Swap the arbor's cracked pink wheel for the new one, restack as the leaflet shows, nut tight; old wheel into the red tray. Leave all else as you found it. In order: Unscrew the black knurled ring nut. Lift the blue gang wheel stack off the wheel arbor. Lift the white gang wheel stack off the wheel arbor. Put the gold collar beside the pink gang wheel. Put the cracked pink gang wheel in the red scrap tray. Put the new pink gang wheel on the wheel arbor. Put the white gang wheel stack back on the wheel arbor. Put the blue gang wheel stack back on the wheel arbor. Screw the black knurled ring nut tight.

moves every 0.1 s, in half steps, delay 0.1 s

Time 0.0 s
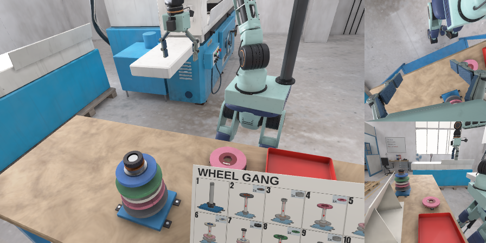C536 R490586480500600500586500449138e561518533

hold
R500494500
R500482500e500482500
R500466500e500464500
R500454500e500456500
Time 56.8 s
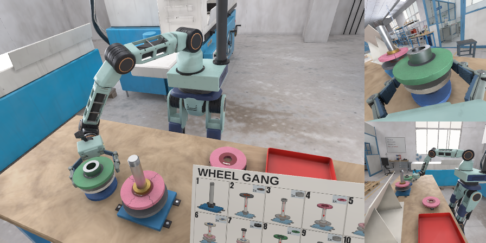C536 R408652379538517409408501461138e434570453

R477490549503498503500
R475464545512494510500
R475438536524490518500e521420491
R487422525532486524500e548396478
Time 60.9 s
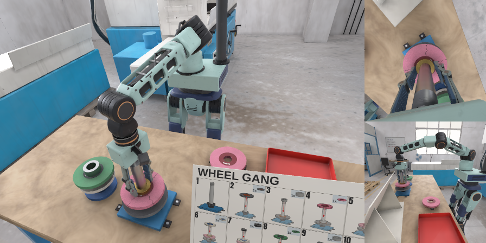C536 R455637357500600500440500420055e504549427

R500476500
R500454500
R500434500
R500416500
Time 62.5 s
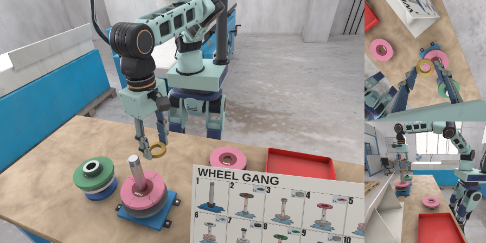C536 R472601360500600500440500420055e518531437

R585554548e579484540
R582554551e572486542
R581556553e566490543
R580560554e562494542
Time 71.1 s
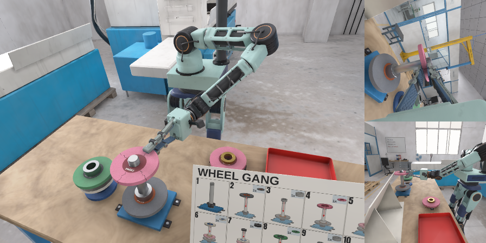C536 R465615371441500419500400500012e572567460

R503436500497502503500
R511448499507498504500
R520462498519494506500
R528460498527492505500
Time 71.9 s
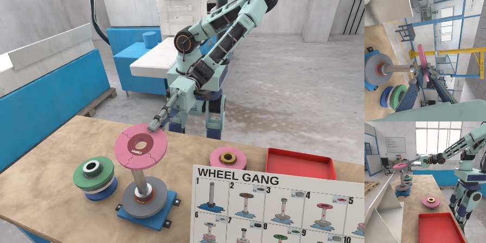C536 R474593370447521418504404473012e568531474

R537480497532490506500e468434544
R538488498532490506500e468444538
R547490498533490504500e467450535
R571498500533488502500
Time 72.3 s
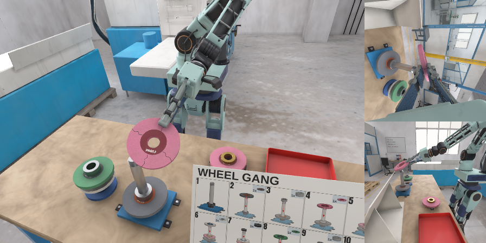C536 R481589369451538422509413452012e560515484

R597508500531488500500e487476534
R608520502527490499500e495488522
R612530503528492498500e500496513
R611538505525492498500e507508501
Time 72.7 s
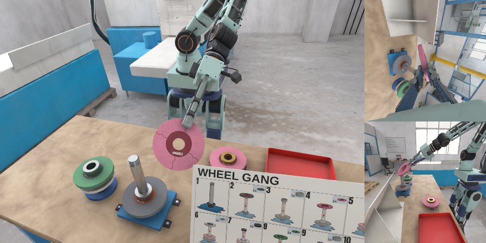C536 R499591370457559432514430430012e557509490

R601548504523490498500e509512489
R598550505524490497500e508514481
R601552507525490495500e506516474
R601548507527490496500e505518470
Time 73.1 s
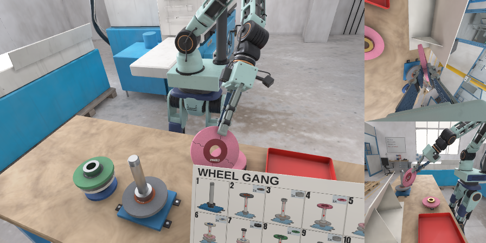C536 R520600371461571442517444419012e558511489

R601546507527490496500e507524464
R600544509527490496500e509528461
R600542509524488494500e513530463
R589536507508484488500e503510484
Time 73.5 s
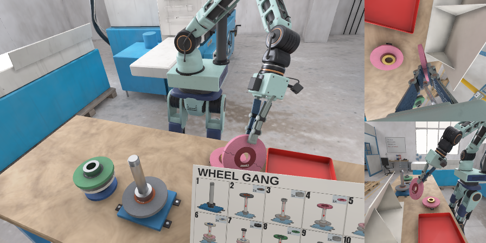C536 R544612373467585459522465409012e559516481

R577528505491480479500e491486508
R567522507482478475500e481472516
R566520506482478475500e475472511
R566522506482478475500e472474500
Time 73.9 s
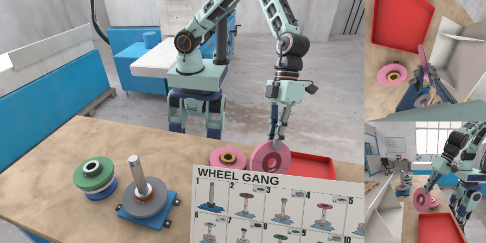C536 R560618374481588456529462412012e558515481

R567520504482478475500e465476489
R566518506482476475500e457478477
R564516507484478476500e449484462
R562514508482480477500e442488451
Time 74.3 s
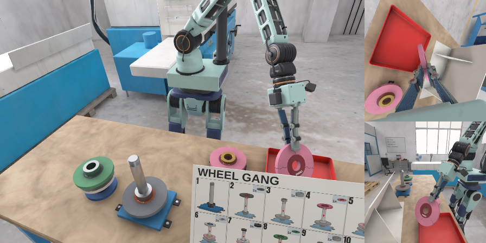C536 R575624375506583444534445423012e551510479

R567512507484478476500e440494441
R550510503483484480500e446500444
R526504501489490488500e463504463
R515498504e480502483
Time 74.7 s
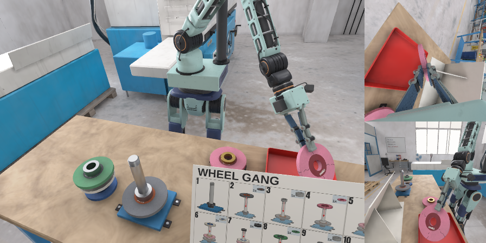C536 R588628376529572437534430437012e541509469

R504496501e494500495
R500498500500500497500e498500499
hold
hold
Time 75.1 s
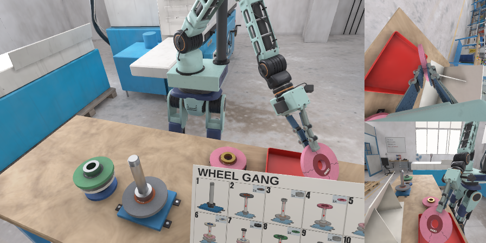C536 R591628376533571437534429438012e539509466

hold
R502514504
R500532506
R499546507e512524476
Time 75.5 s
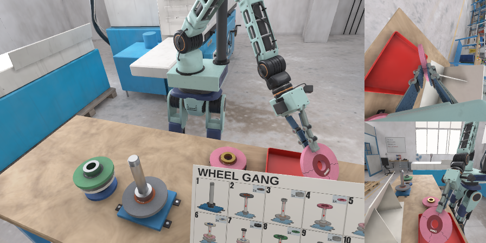C536 R590628376533571437533429438012e539510466

R499548504e513528475
R500536503e511524481
R499524502501500498510e506516487
R496518507501500498509
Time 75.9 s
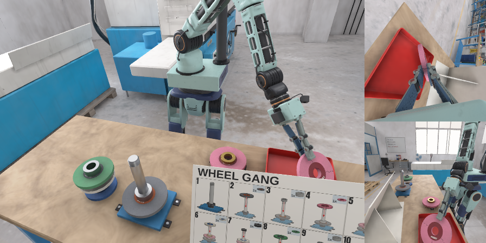C536 R590639377533571437533429438012e542515461

R491520516500500500517
R490522518
R493524515500500500516
R492526512
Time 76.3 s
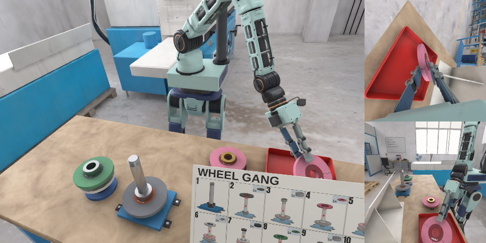C536 R589643380533571438533429437030e542517460

R495528512500500500510
R495528509
R496530507500500500511
R496530505
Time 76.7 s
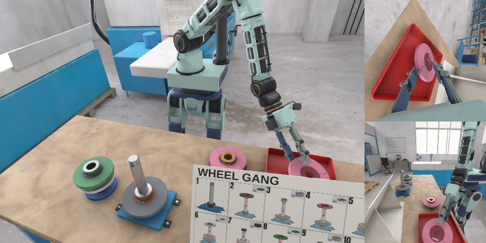C536 R588649382533571437533429438048e544520457

R499528504
R495518512
R491506516
R488498521
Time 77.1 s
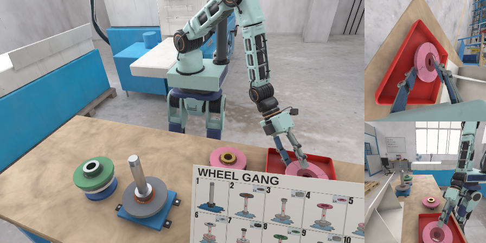C536 R587655384533570437533429438056e545524454

R489494522
R492480519
R494464513
R491458511
